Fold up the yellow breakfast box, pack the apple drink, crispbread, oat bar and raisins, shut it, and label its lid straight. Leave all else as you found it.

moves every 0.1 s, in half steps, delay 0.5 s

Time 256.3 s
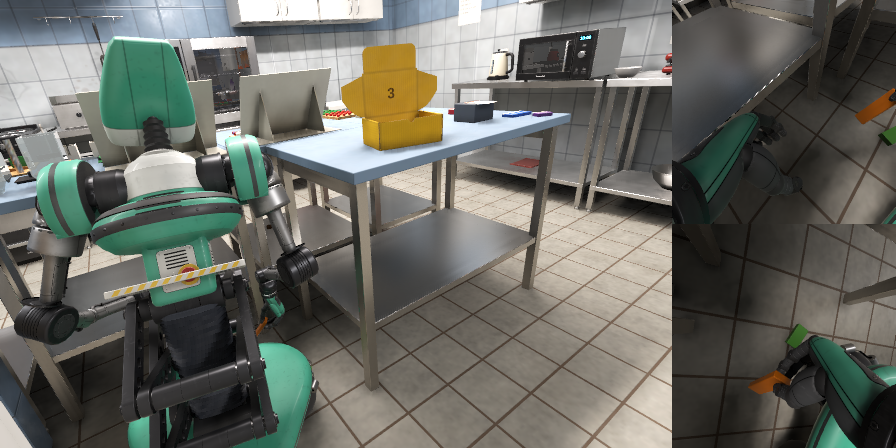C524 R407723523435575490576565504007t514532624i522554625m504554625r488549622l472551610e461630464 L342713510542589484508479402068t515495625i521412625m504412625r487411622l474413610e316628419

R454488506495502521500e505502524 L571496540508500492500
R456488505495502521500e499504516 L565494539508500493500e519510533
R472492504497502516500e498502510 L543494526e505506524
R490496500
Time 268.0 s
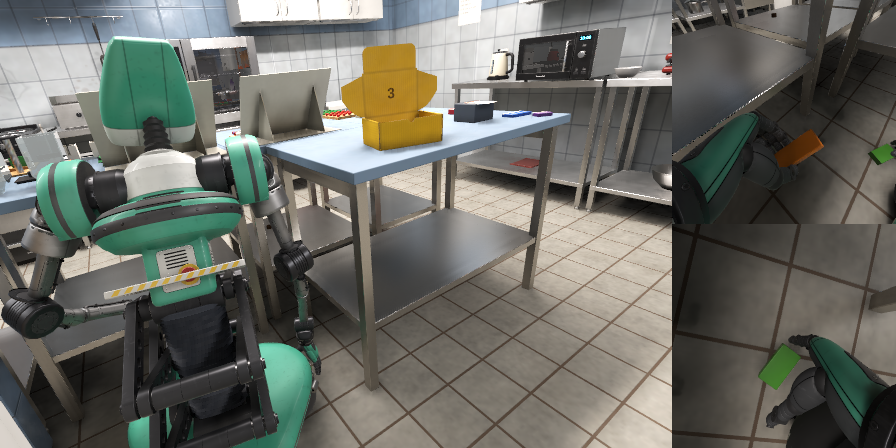C524 R437765508434575498573565518096t508493624i525625614m504636616r484633608l467615595e456633479 L344713511551586494506489401028t516477625i521435625m504434625r488435621l472410609e303624422

R496500501i501504497
R492500500i500503497
R492500500i500503497
R492500498t500499500i500503497
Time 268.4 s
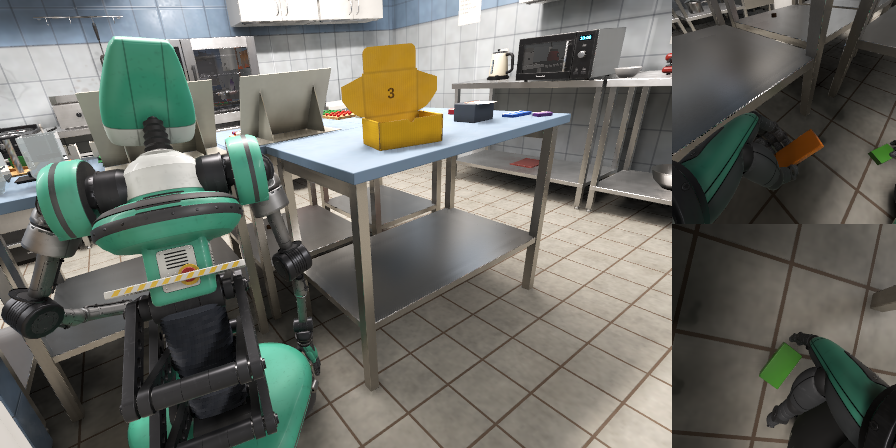C524 R437766508434575498573565518096t507493624i525628612m504636616r484633608l467615595e456633479 L344713511551586494506489401028t516477625i521435625m504434625r488435621l472410609e303624422

R492500498i501505496
R492500498i501505496
R492500498t500501500i500503497
R492500498i500502498
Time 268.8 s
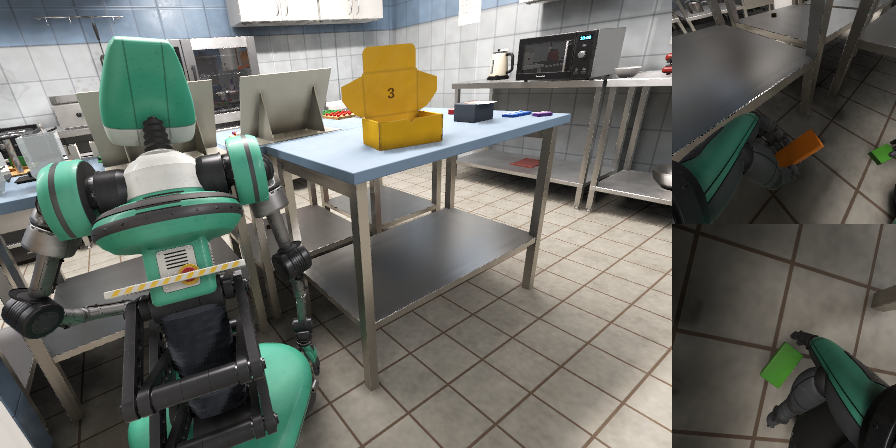C524 R436766508434575498573565519096t507493624i526633608m504636616r484633608l467615595e455633479 L344713511551586494506489401028t516477625i521435625m504434625r488435621l472410609e303624422

R492500498i500502498
R494496499t500499500i500502498
R492492498500500502500t500498500i500502498
R490486500499500504500i500502498
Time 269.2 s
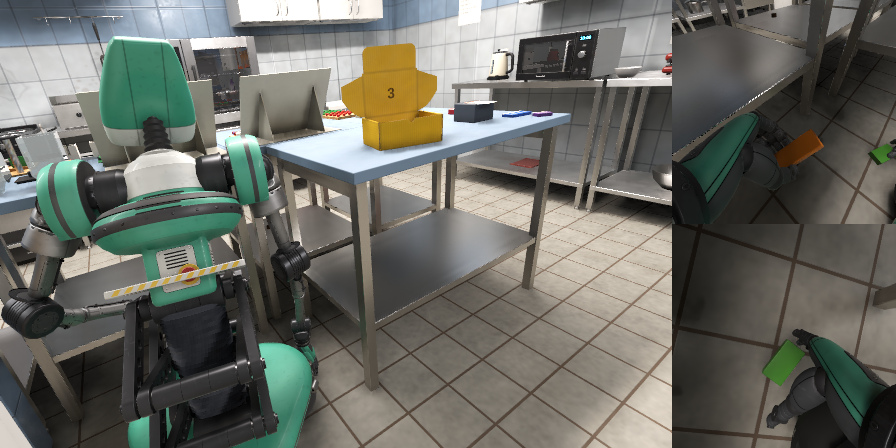C524 R434766508434575498573565518096t507492623i527639603m504636616r484633608l467615595e454633479 L344713511551586494506489401028t516477625i521435625m504434625r488435621l472410609e303624422

R490484500499500506500t499500500
R490482498501500506500i500502498 Lt499489497m500503498r500501500
R488480497501500506500t500501500i500502498m501499501
R488478499501500506500i500502498m501498501
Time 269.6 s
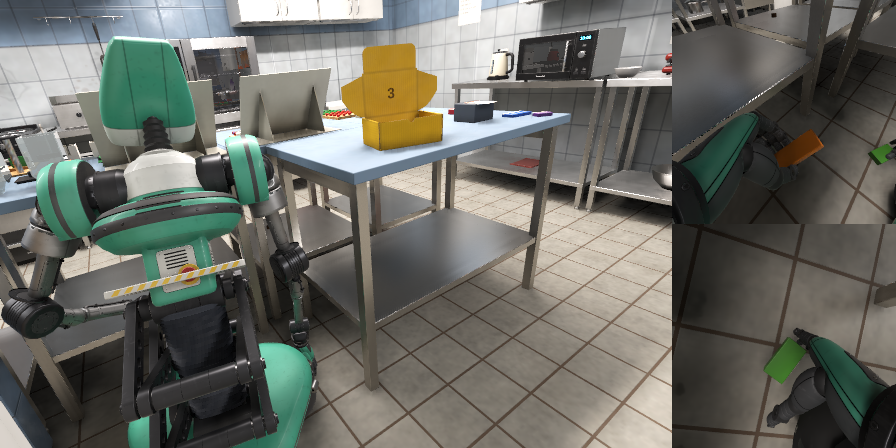C524 R433765508434575498573565518096t507493624i526640601m504637616r484633608l467615595e454633477 L344713511551586494506489401028t516477625i521435625m504434625r488435621l472410609e303624422

R488478499498500508500i500502498
R488476499498500510500t500499500i500502498m500499500
R488474497498500510500t501498500m499501500e531490488
R486474499500500510500t500499500i501502498e531488490
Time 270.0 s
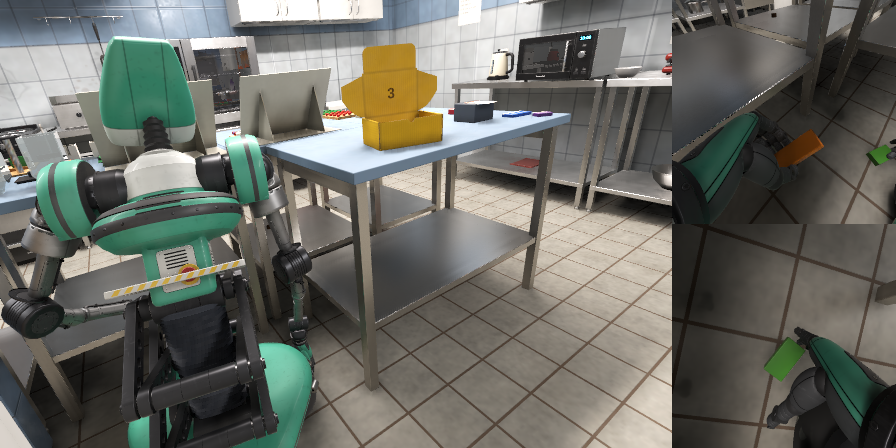C524 R431762508431573498571568518096t507492623i526642599m504637616r484633608l467615595e457632473 L344713511551586494506489401028t515477624i521435625m504435625r488435622l472410609e303624422

R486474497500500510500t500501500m500501500
R486474499500500510500
R486474497498500510500
R488480497498500510500t499499500i500499501
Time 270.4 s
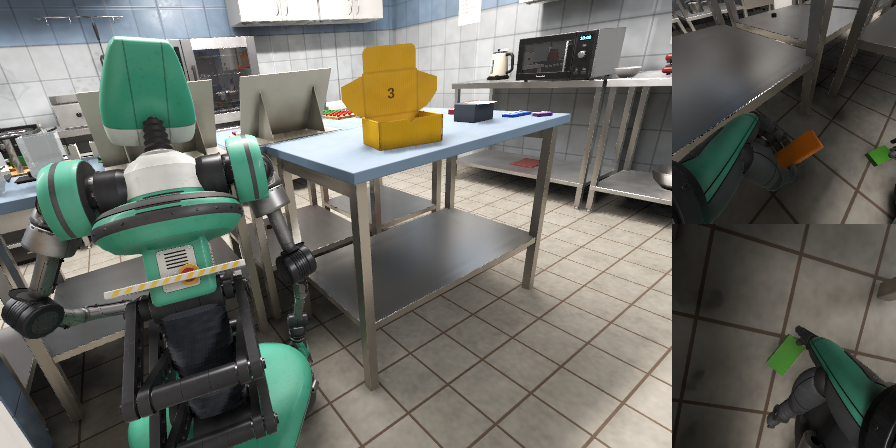C524 R428758508427569497567572517096t507492623i527645596m505635616r484633608l467615595e462630470 L344713511551586494506489401028t515477624i521435625m504435625r487435622l472410609e303624422

Rt500498500
hold
Rt500501500i499499502
Rt500503501
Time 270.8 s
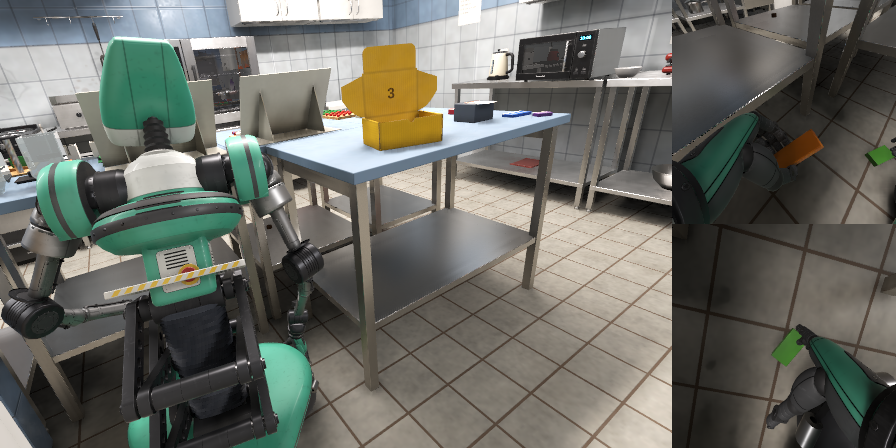C524 R425752507423564497563576517096t507492623i527646594m504636616r484633608l467615595e467628467 L344713511551586494506489401028t515477624i521435625m504435625r487435622l472410609e303624422

R500500500500500498500t500502501i500499501
R502512500502500492500t500499500i500502498
R506524501503500486500t500499500
R510532502502502482500i500500499
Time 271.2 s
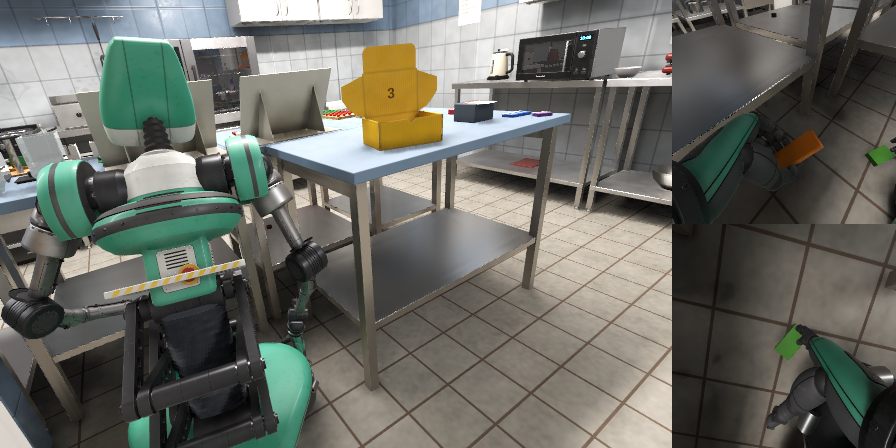C524 R424750507421561497560578516096t507491623i527645595m504636616r484633608l467615595e468628468 L344713511551586494506489401028t515477624i521435625m504435625r487435622l472410609e303624422

R510532500502502482500i500499501
R510532502502502480500i500498502
R510530502502502482500
R506520499501502488500
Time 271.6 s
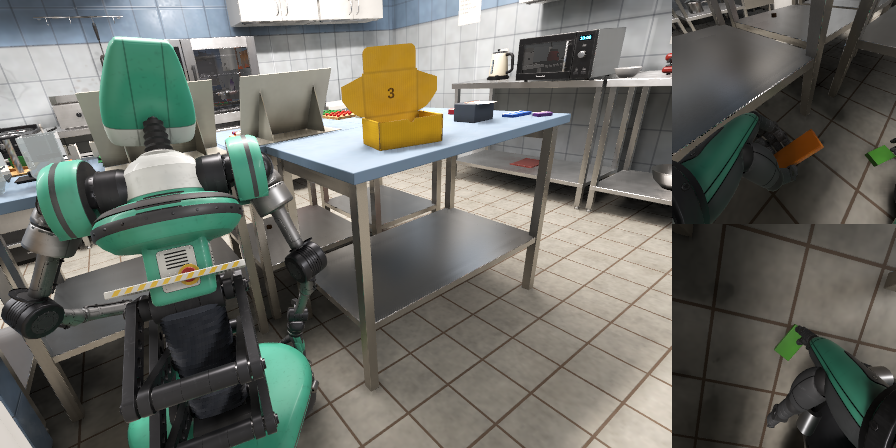C524 R425752507423564497563576517096t507492624i527645595m504636616r484633608l467615595e465629467 L344713511551586494506489401028t515477624i521435625m504435625r487435622l472410609e303624422

R502508498
hold
hold
R500500500
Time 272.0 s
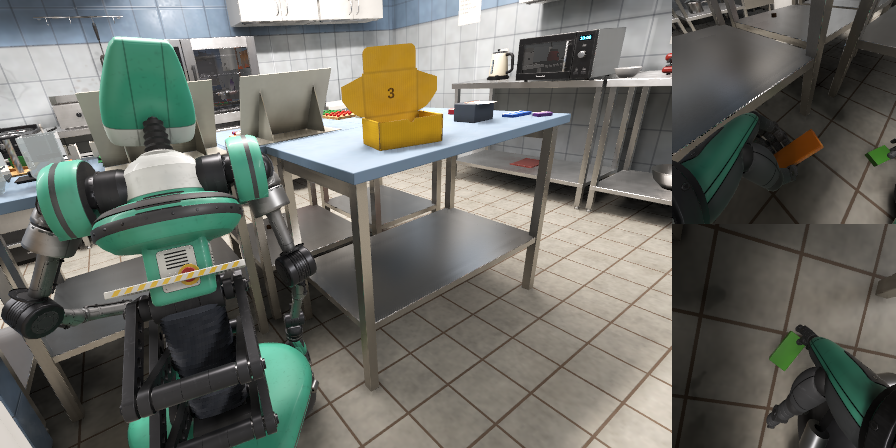C524 R427759507432573499572568517096t507492624i527644596m505637616r484633608l467615595e456632468 L344713511551586494506489401028t515477624i521435625m504435625r487435622l472410609e303624422

R500502500
R500506500
R498510500
R496512499m499501499
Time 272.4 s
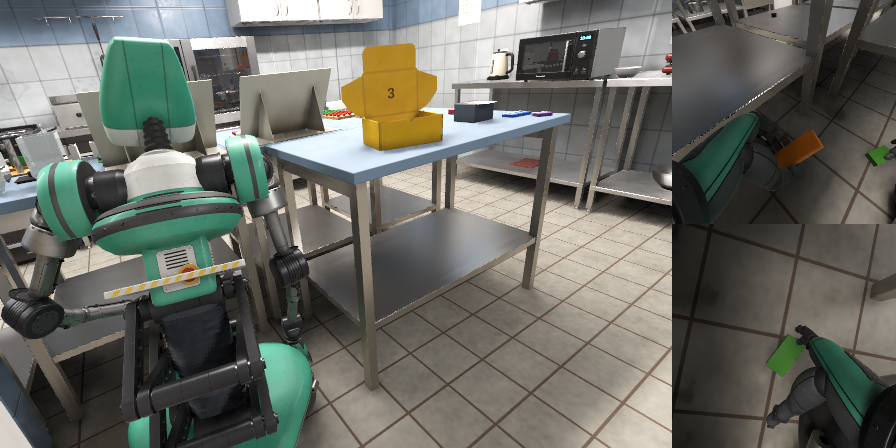C524 R427761507434575499574565517096t507492624i527643597m505637616r484633608l467615595e455632469 L344713511551586494506489401028t515477624i521435625m504435625r487435622l472410609e303624422

R496512499m500501499
hold
R493508496
hold
L500498502t501489498m500502500r500502499
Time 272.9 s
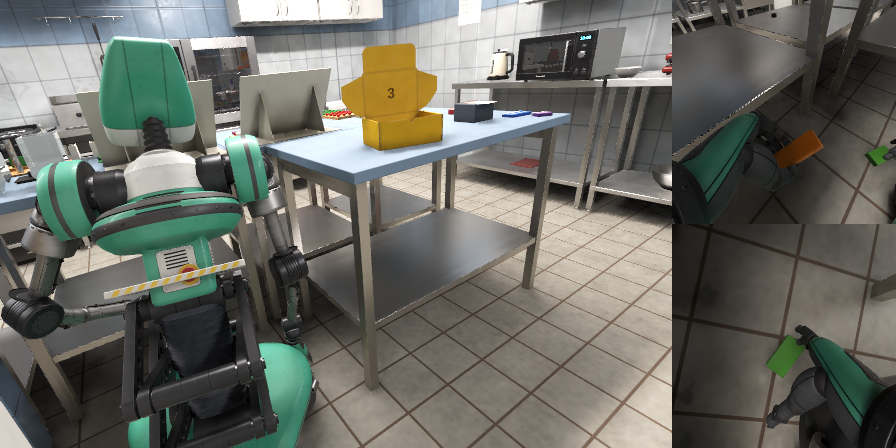C524 R428762508435576499575564517096t507492624i527643597m505635617r484633608l467615595e453633470 L344713511551586494506489401028t515477624i521435625m504435625r487435622l472410609e303624422

R491504496m500503498
R495500497
R498498498
R502496498
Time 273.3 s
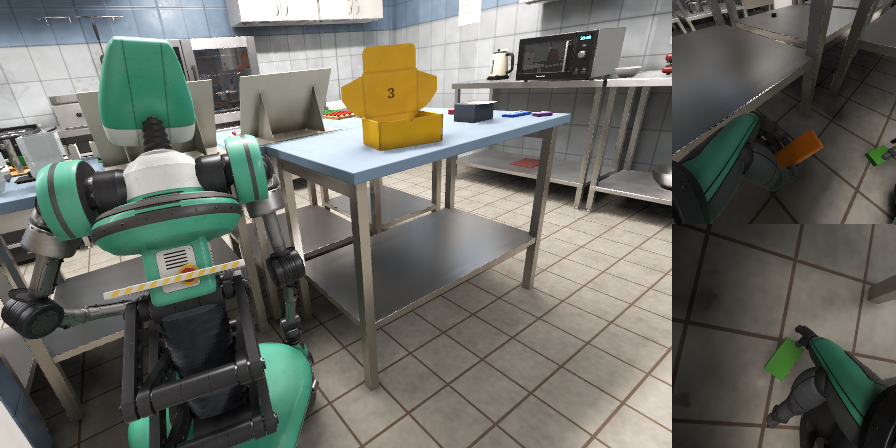C524 R428763508437578500577562517096t507492623i527643597m505631618r484633608l467615595e451633470 L344714510551586494506489401028t515477624i521435625m504435625r487435622l472410609e303624422

R504498499
R508498500m499503499
R510498500
R512500501
